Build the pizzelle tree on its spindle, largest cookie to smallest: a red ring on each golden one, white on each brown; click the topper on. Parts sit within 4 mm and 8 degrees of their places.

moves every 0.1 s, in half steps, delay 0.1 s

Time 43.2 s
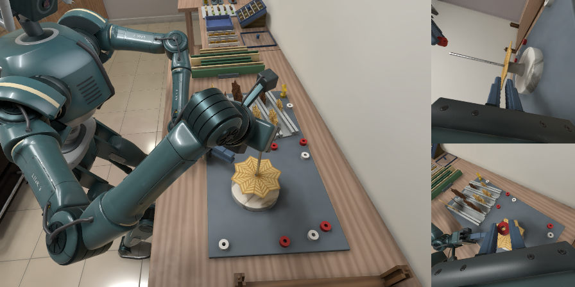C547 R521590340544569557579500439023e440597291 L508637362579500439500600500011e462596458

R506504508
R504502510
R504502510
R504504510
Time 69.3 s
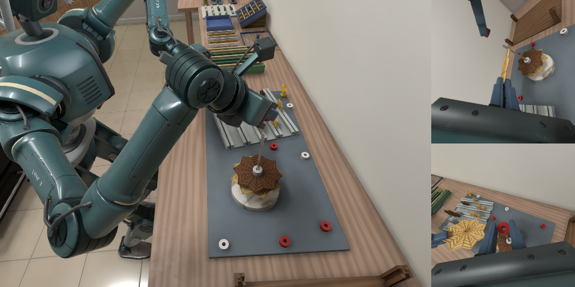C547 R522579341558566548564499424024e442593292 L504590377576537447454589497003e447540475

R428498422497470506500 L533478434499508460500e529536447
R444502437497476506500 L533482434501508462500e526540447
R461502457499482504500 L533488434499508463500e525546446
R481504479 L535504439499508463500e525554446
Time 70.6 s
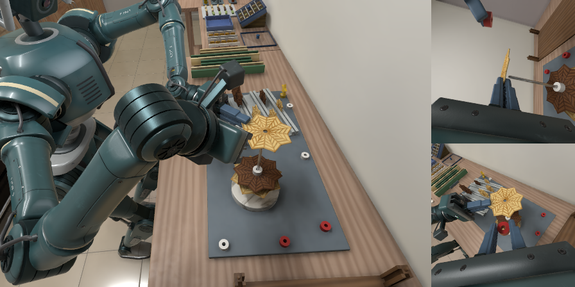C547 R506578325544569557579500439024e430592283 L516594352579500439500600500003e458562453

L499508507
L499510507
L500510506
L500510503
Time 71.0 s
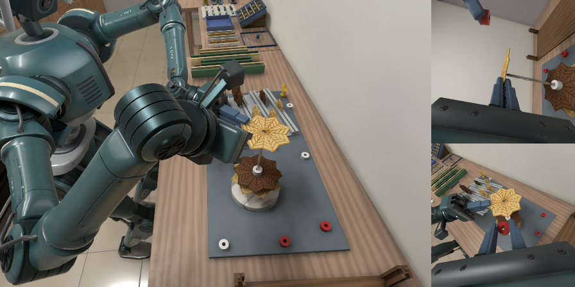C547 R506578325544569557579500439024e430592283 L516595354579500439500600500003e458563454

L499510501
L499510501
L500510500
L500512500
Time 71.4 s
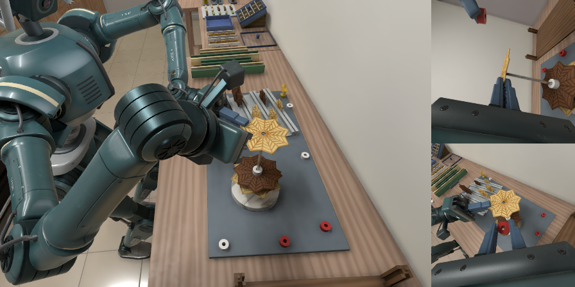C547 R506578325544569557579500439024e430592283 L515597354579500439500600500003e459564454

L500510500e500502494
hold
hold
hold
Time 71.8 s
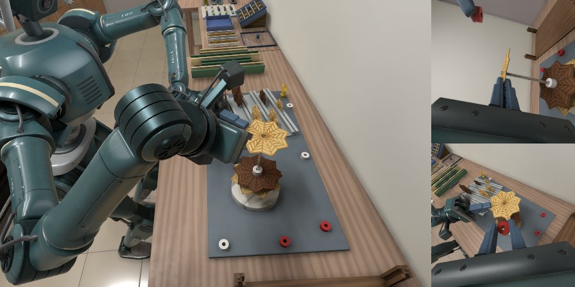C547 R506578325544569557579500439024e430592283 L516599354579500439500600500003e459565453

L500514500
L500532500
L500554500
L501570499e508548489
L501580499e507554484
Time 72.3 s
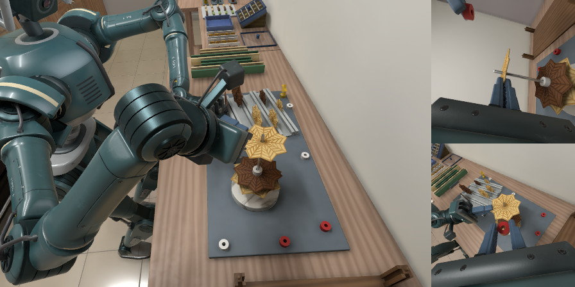C547 R506578325544569557579500439024e430592283 L515605354579500438500600500003e460569453

L500580500e508570491
L500574503e507574501
L501564501
L501548501
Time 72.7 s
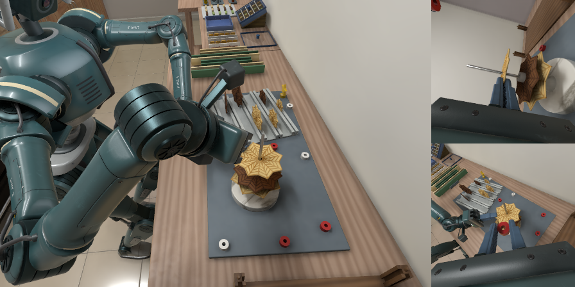C547 R506578325544569557579500439024e430592283 L516621354579500438500600500003e462583451

L500532500
L500514500
hold
hold
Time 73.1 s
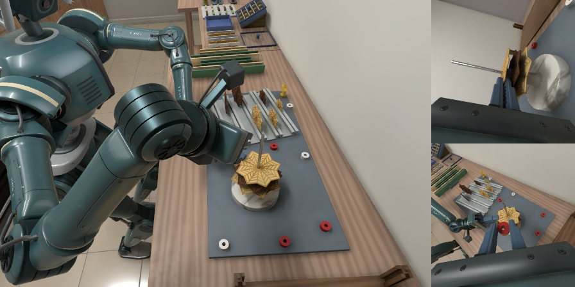C547 R506578325544569557579500439024e430592283 L516629354579500438500600500003e461589451

R512504514501500499500 L500500500500500500508
R523510531504500496500 L499500501
R540518553506500494500 L487500510
R553520569510500493500 L476500519
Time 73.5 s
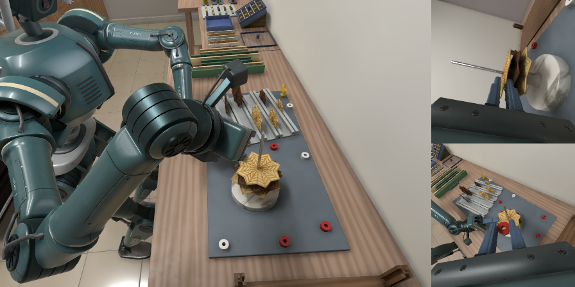C547 R509579328545568558579500439024e431593284 L515629354579500438500600500011e461589451

R562524574510500493500 L472500523
R562530568508502494500 L472500523
R542534546504502496500 L482500513
R520534522
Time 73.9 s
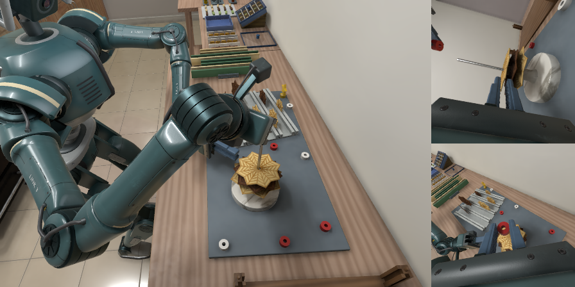C547 R521585343548563562579500439024e440597291 L510629358579500438500600500011e462588455

R506522506501500499500
hold
hold
hold
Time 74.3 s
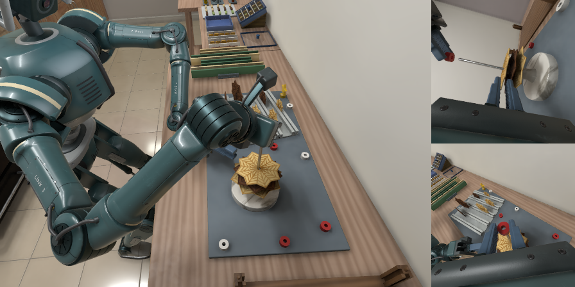C547 R524589345549561562579500439024e440600292 L509629359579500438500600500011e462588456

R500500500
R500504500
R501510501
R501512501
R500512500
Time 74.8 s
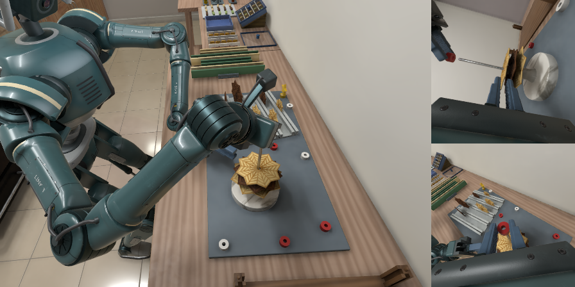C547 R524591346549561562579500439024e440600292 L509629359579500438500600500011e462588456

R500512500
R501512499
R501512499
R500512500
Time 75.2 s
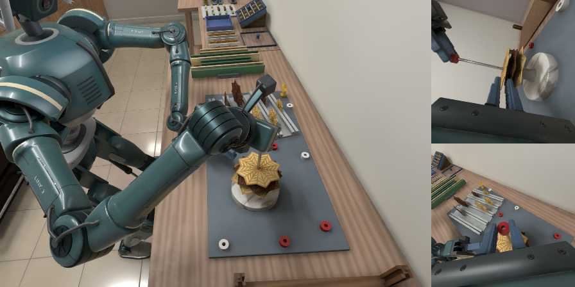C547 R524593346549561562579500439024e439602291 L509629359579500438500600500011e462588456

R500512500
R500510500
R500506500
hold
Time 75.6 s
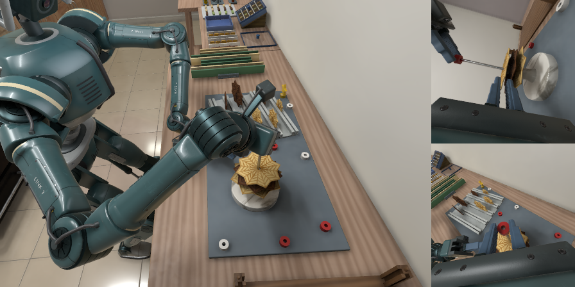C547 R524595346549561562579500439024e438603291 L509629359579500438500600500011e462588456

hold
R500516500
R500534500
R500556500
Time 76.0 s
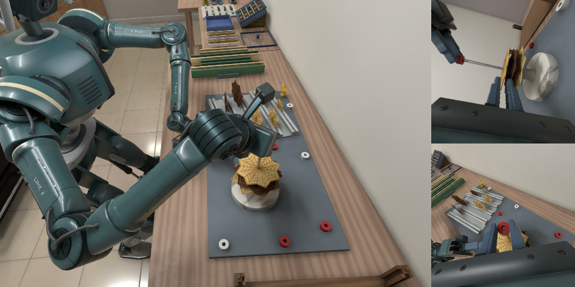C547 R524598346548562562579500439024e438603291 L509629359579500438500600500011e462588456

R500568500
R500578500
R500580500
R500576500
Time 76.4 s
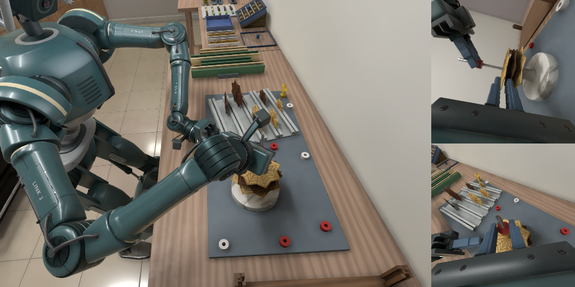C547 R524612346549561562579500439024e434608289 L509629359579500438500600500011e462588456

R500564500
R500548500
R500530500
R500514500
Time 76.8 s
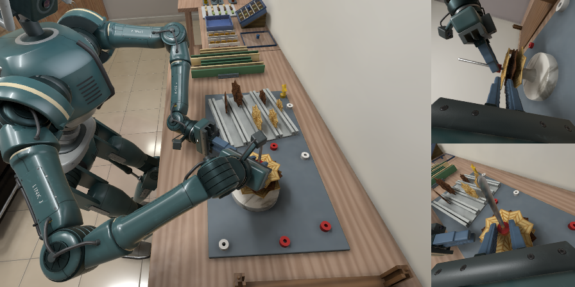C547 R524624346549561562579500439024e430613289 L509629359579500438500600500011e462588456

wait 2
R500500500
R500500500500500500510 L500500503499498501513
L502498513500496506500e502486507
R497498497 L503498528502494513500e503480520
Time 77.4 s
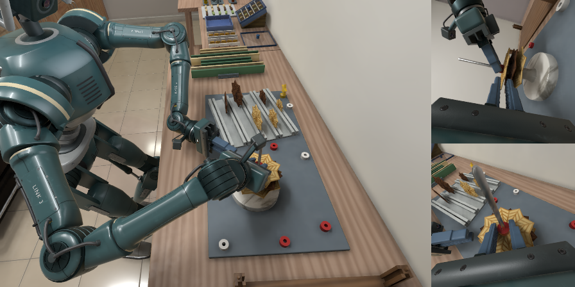C547 R524625346549562562579500439025e430614289 L509629359579500439499600500012e462588456

R488490486e497498497 L508496547502490521500e502466535
R478478471e477488481 L508496561503488528500
R465462455500502500500 L508496569505486532500
R460438447500506500500 L509494571505484535500
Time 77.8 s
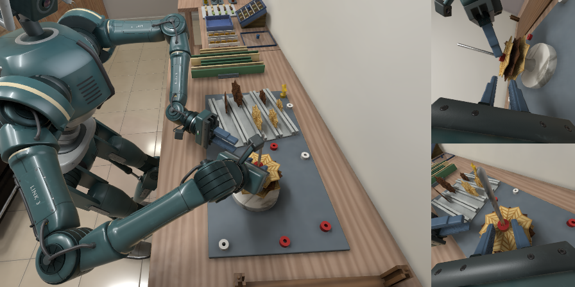C547 R522623343549562562579500439034e427613287 L511628368582513444485599501024e462582462

R470414462500514503500 L509494573505484535500
R488400486499522504500 L508494572505484535500e487446548
R512396514497528503500 L507496573505484535500e482440541
R529402536497530503500 L505496572505484535500
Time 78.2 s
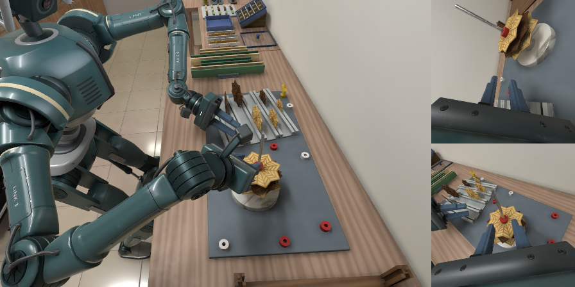C547 R516607335554562557573500431034e423605282 L512627383582535455461592501024e461572474

R539410552499534504500 L505496572505484535500
R545418560499536504500 L508496572505484535500
R546440564497538503500 L505496572505484535500
R546468567497540503500 L505494572505482535500
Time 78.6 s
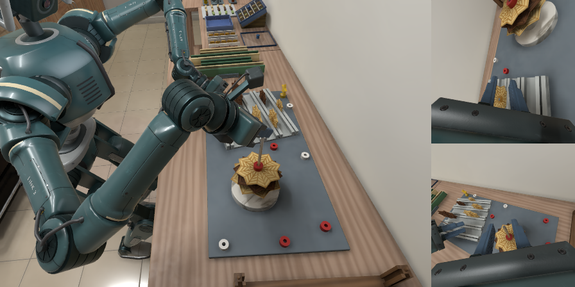C547 R523588345563565542554501416034e439598290 L513626398575557465439579498024e456560482

R545508569499540504500 L504494571505482535500
R542544569499538504500 L504494568505484535500e475460517
R535576559499530501500 L504494568505484535500
R528594549499524501500 L504494568505484535500
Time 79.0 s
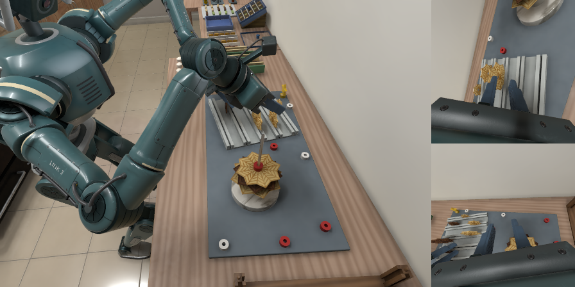C547 R533588359570568522529501404034e452595304 L514625413562575476422562492024e450551487

R522604541500520503500 L501496568506482537500
R522606538499518501500 L501496565505484535500
R527606532499516501500 L499494564505484535500
R536604529500512500500 L499494564503484537500
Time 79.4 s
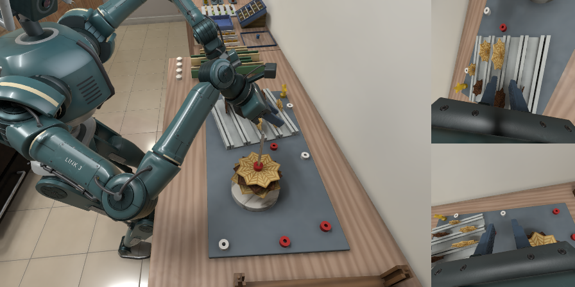C547 R538608368572569510513500401034e455603311 L515623427543589485410540483024e448551492

R547600523500510500500 L501492562505484535500e503510506
R554598519500508500500 L499494564505484535500e504508499
R562590516 L499496564506484534500
R564580512500502500500 L499502558505484532500
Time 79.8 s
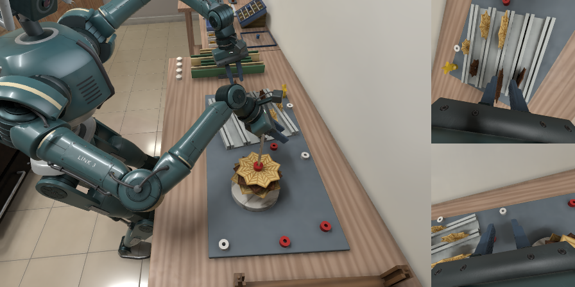C547 R549632373572569503505500400034e458612322 L514622442517598491405514472024e449554494

R554562505500502500500 L501512542503490523500
R540542502 L500520525503494514500
R521518498 L499514513
L500506503
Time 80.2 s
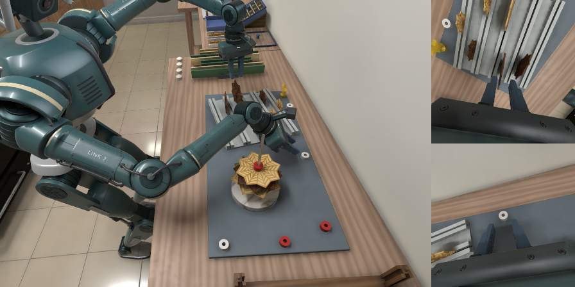C547 R559644374572569502504500400034e459614329 L514624450503600494406501466024e451557494

L500500500500500500500
R500498500
R503502500 L501502501
R513510501 L503510500500498500500
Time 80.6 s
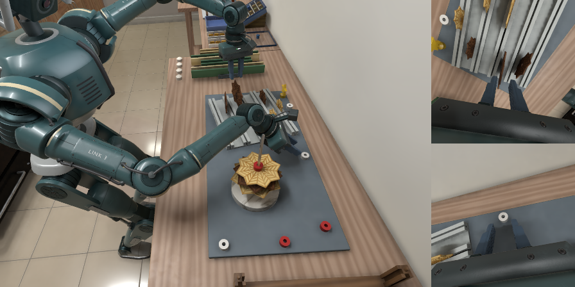C547 R559644374572569503504500400034e459614330 L514624450502600494406500466024e451558494

R524520504 L504522499500496500500
R533530504 L504534499500496500500
R537534502 L503540500500496500500
R534532502 L501536501e504510499
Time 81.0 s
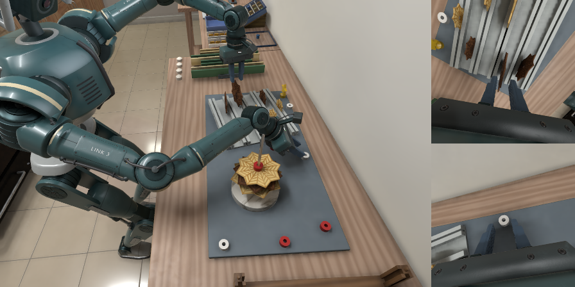C547 R564648375572569503504500400034e461614334 L515629450502600494407500464024e452560493

R527526504 L501528501
R516516501 L500514500
hold
hold
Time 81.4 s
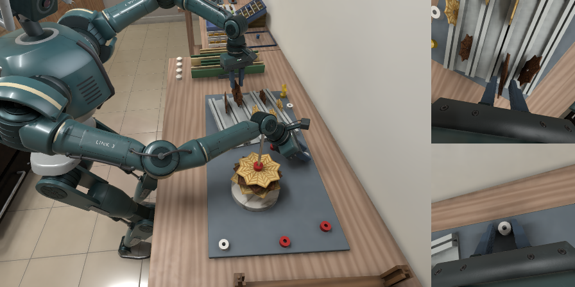C547 R570654375572569503504500400034e462613342 L515635450502600495407500463024e453562493

R500498500500500500487 L500498500500500500482
R500500500 L500500500
hold
hold
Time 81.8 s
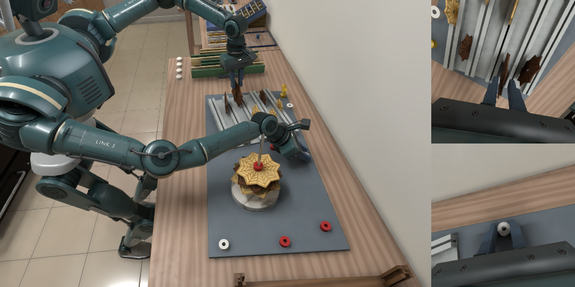C547 R570654375572569503504500400023e462612342 L515634450502600495407500463015e453562493

hold
hold
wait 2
R487486499 L500480500
R472470498 L500456497499500499500
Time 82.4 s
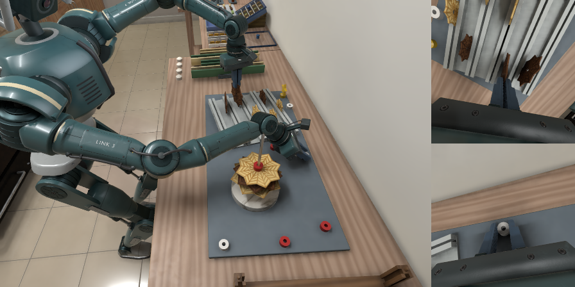C547 R570654375572569503504500400023e462612342 L515635450502600495407500463004e453562493

R457446492500498500500 L500428489498502493500
R453424488 L500412475500506489500e484456493
R452408484500496500500 L501412450498510479500e481448488
R450402482500496500500 L500428428497514472500e483454486
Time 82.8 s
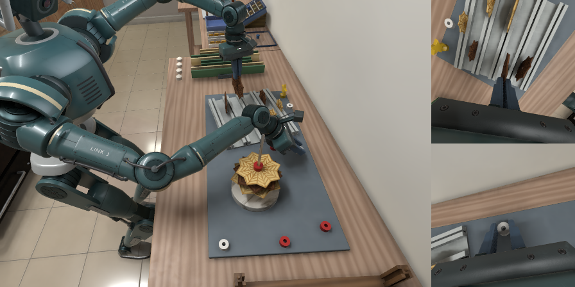C547 R562643374572569503505500400023e460613331 L515621448506600494407504464004e450556493

R452400481500496500500 L503446419497516466500e486462486
R454400481500494503500 L505458418495516465500e488468483
R457398481500494503500 L503464419495518465500e490472482
R454398481500494500500 L503466419495518465500e490474479
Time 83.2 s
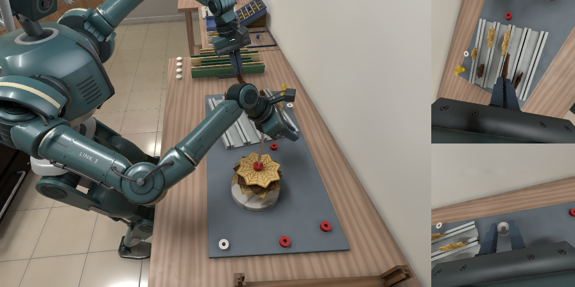C547 R551620370572569506509500400023e458605318 L516608430531594489407527476004e447546489

R453398479500494500500 L503466419495518465500e493474473
R453402477500492500500 L503470419495516465500
R450404471500488500500 L503470419495516465500
R446410464499484501500 L502472421495516465500
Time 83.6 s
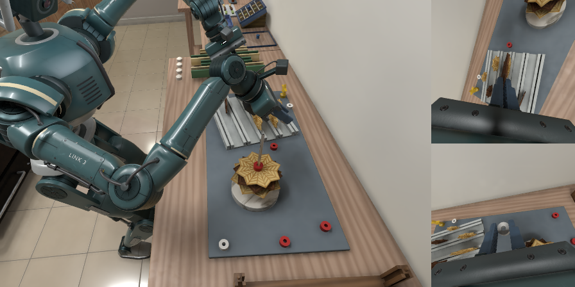C547 R541599366572569510514500401023e457597311 L517601413552583481415550486004e445541483

R444418454499478501500 L502474421495516465500e492476459
R441428446501474501500 L503476422497518463500
R443446439501468501500 L502478424497518463500
R445460433500464500500 L502480426497516466500
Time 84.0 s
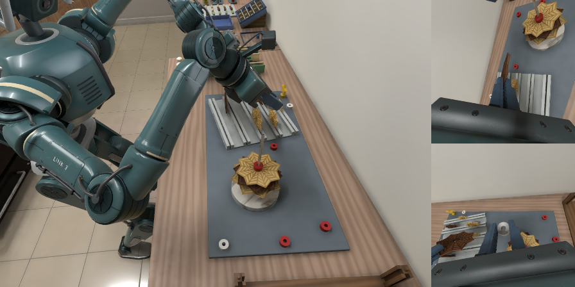C547 R530584357569569520528500404023e452592303 L518596398567569473427568493004e444538476

R450476431500462500500 L502482426497516466500
R452488434500460500500 L502482426495518465500
R455498434499460501500 L502484429495518465500e518520467
R458502434500462503500 L502486432495516465500e522528469
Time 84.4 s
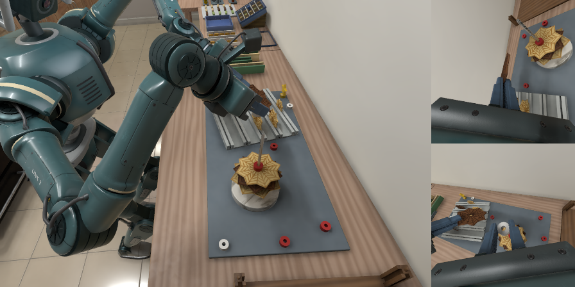C547 R519578343562569538553500415023e441592291 L518592383578549462446584499004e446538467

R458504434501464501500 L500486431495516465500e525536469
R460504438500464500500 L499486429495518465500e526542470
R468502452500472500500 L500484431495518462500e526546467
R478502468499480501500 L500488431495516462500
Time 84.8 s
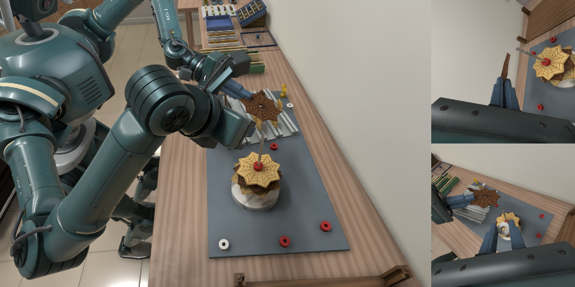C547 R509578330549569553573500432023e432593285 L518589368583528451469595501004e451545461

R488502483499490501500 L498498431495516465500
L498510436497516469500
L498526456497512477500
L500534477498506487500e512540481
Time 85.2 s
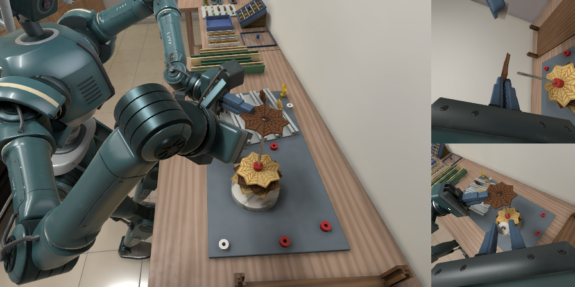C547 R506578325544569557579500439023e430593283 L518589353580505441494600500004e456556453

L501524493
hold
L500502500
hold
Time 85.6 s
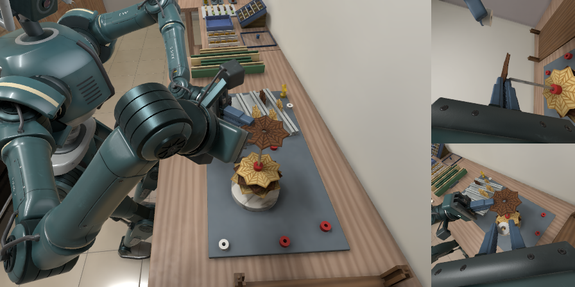C547 R506578326544570557579500439023e430593284 L518593350579500439499600500004e458562450

hold
L500504503
L500506506
L502508507
L503508506
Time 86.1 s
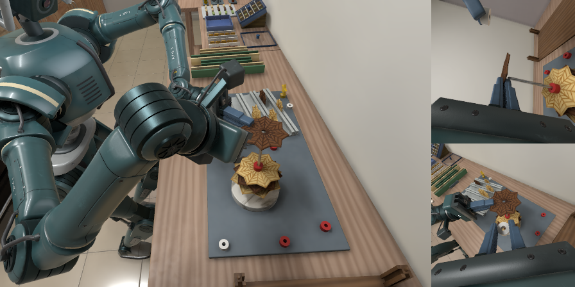C547 R506578325544570557579500439023e430593284 L518594351579500439499600500004e458562451

L501510504
L501510504
L500510503
L500510500
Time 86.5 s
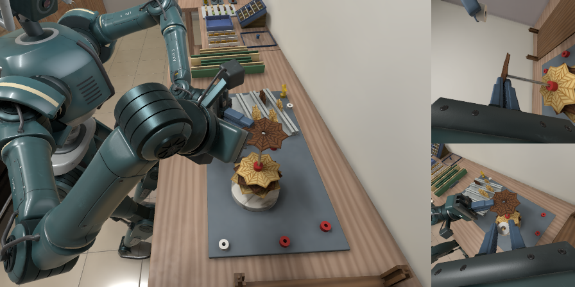C547 R506578325544570557579500439023e430593284 L518596352579500439499600500004e458564452

L500512500
L500510500
L500506500
hold
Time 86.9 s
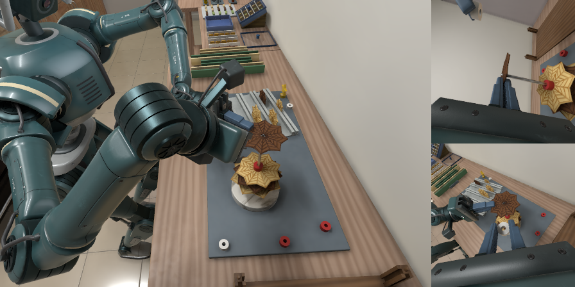C547 R506578325544570557579500439023e430593284 L518599352579500439499600500004e459566451

hold
hold
L500518500
L500540500e506526491
L501566501e508544489
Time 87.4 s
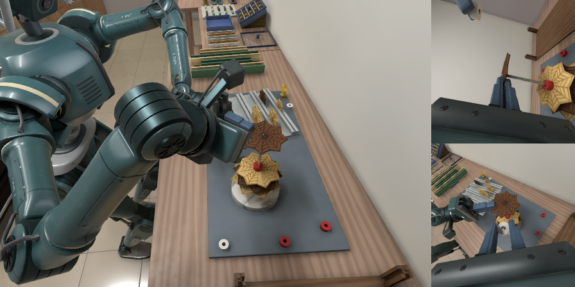C547 R506578326544570557579500439023e430593284 L518601352579500439499600500004e459568451

L500580500e511566494
L500586500e511582500
L500578500e507576498
L501558501e503552494
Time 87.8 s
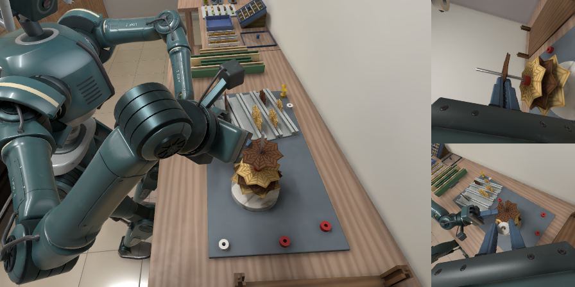C547 R506578325544570557579500439023e430593284 L518615352579500438499600500004e461579450

L500538500e500538500
L500518500
hold
L500500500
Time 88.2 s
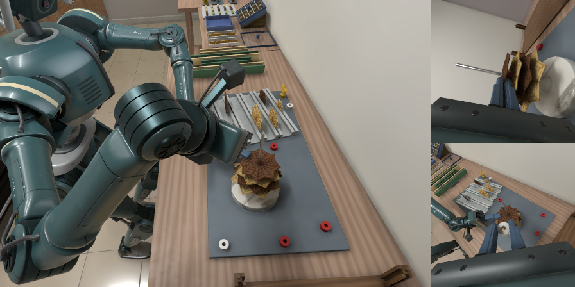C547 R506578325544570557579500439023e430593284 L518625352579500438499600500004e461588450

hold
R503502503 L500500500500500500507
R513506513 L500500500
R526512528 L497500503
R543520547 L485500513
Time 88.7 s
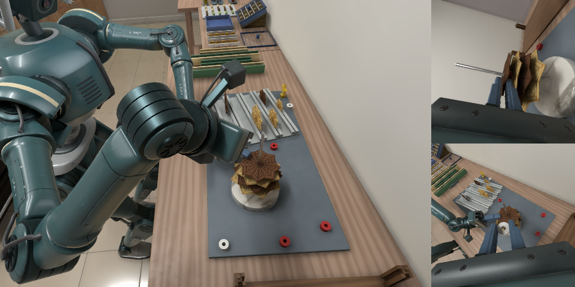C547 R508579327544570557579500439023e433593285 L518625352579500439499600500011e461588450

R556528566 L471500524
R562528577 L464500529
R559526574 L465500527
R542528552 L478498517
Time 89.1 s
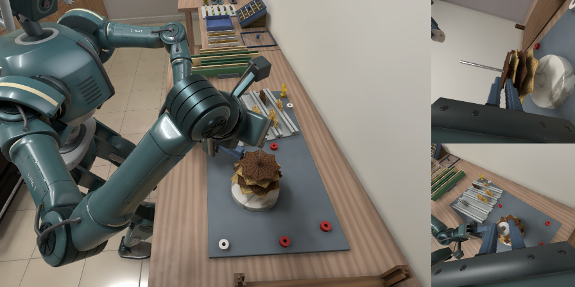C547 R518584339543570557579500439023e440595291 L513625356579501438499600500011e462587455

R520532525
R506524506
hold
hold
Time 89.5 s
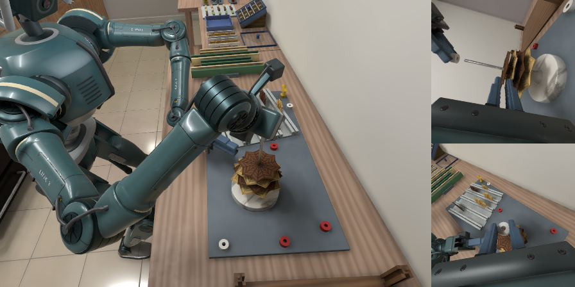C547 R524590346544570557579500439023e444597295 L510624358579501439499600500011e462586457

hold
R500500500
hold
R500504500
R500508500
R500512500
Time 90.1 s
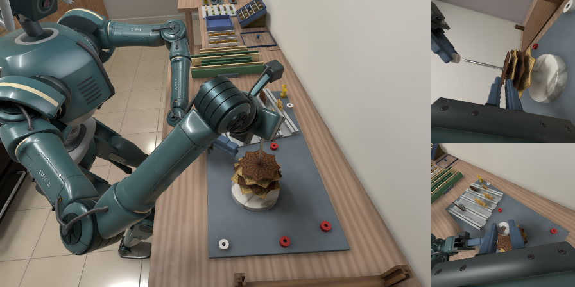C547 R524590346544570557579500439023e444597295 L510624358579500439499600500011e462586457

R500512500
R500512500
R500512500
R500512500
